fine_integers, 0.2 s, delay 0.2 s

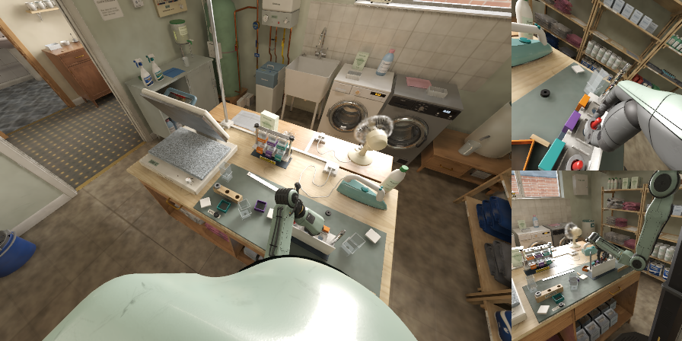R 503 2 138, 14 0 -99, 3 -100 0, 15, tips 21 31 149, 21 76 150, 8 54 76, -14 52 67. Base. Camera 96 41 944, 54 33 -78, 53 -85 0
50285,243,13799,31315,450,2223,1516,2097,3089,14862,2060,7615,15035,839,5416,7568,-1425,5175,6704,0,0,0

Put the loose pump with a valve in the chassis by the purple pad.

50209,199,11959,31316,453,2231,0,2346,4918,14432,2358,5738,14457,836,5379,7594,-1428,5178,6695,1,0,-4
